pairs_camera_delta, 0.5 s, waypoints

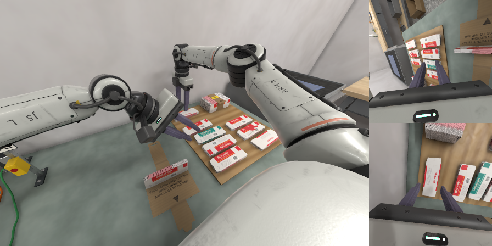R -12 -98 684, 0 77 64, 52 55 -66, 68. L 25 32 409, 63 35 69, -63 75 20, 32. Base. Camera 1315, 0 -77 -64

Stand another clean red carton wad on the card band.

R: position x=-24 y=+43 z=+17 rotation rx=-0.3 ry=+2.7 rz=-2.6 | L: position x=+0 y=+1 z=-1 rotation rx=+0.0 ry=-0.1 rz=+0.0 | base forward=+0 left=+0 turn_left=+0.0
